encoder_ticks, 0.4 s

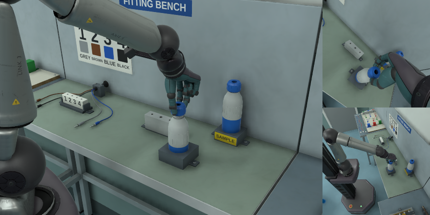R joints 21 8 21 112 26 30 -47, 504 49 170, -1 -2 -100, 89 45 -2, 34, tips 15 21 125, 24 71 125, 6 70 125, -10 43 56, -22 42 51. Torso joints 590. Base. Camera -33 -617 604, 52 72 -45, 80 -60 -3
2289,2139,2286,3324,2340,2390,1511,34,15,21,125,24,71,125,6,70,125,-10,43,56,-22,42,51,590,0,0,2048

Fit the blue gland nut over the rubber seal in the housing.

1977,2105,2063,3359,1855,2328,2308,20,15,33,122,24,66,124,6,62,123,-11,43,56,-21,41,51,590,0,0,2048
